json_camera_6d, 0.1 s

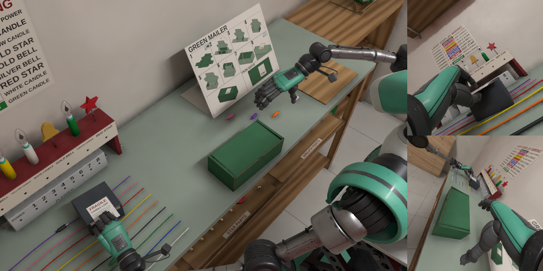R 252 -104 1348, -23 72 66, -86 17 -48, 96, tips 15 -26 115, 21 121 115, 4 121 116, -13 122 112, -28 118 92. L -290 251 1181, -54 -24 81, 29 85 44, 5, tips 15 -33 125, 15 -62 126, 6 -44 74, -10 -40 66, -21 -39 60. Base. Camera 1142, 0 -64 -76
{"right": {"position": [0.252, -0.104, 1.348], "rotation": [0.456, 0.677, -0.578, -0.860, 0.169, -0.481], "gripper": 0.096, "thumb": [0.015, -0.026, 0.115], "index": [0.021, 0.121, 0.115], "middle": [0.004, 0.121, 0.116], "ring": [-0.013, 0.122, 0.112], "little": [-0.028, 0.118, 0.092]}, "left": {"position": [-0.290, 0.251, 1.181], "rotation": [0.793, -0.469, 0.389, 0.285, 0.850, 0.444], "gripper": 0.005, "thumb": [0.015, -0.033, 0.125], "index": [0.015, -0.062, 0.126], "middle": [0.006, -0.044, 0.074], "ring": [-0.010, -0.040, 0.066], "little": [-0.021, -0.039, 0.060]}, "base": [0.000, 0.000, 0.000]}

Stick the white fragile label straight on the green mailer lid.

{"right": {"position": [0.252, -0.104, 1.348], "rotation": [0.456, 0.677, -0.578, -0.860, 0.169, -0.481], "gripper": 0.096, "thumb": [0.015, -0.027, 0.114], "index": [0.021, 0.120, 0.115], "middle": [0.004, 0.121, 0.116], "ring": [-0.012, 0.122, 0.112], "little": [-0.028, 0.118, 0.092]}, "left": {"position": [-0.290, 0.251, 1.181], "rotation": [0.793, -0.469, 0.389, 0.285, 0.849, 0.444], "gripper": 0.000, "thumb": [0.016, -0.038, 0.125], "index": [0.016, -0.056, 0.126], "middle": [0.006, -0.044, 0.074], "ring": [-0.010, -0.040, 0.066], "little": [-0.021, -0.039, 0.060]}, "base": [0.000, 0.000, 0.000]}
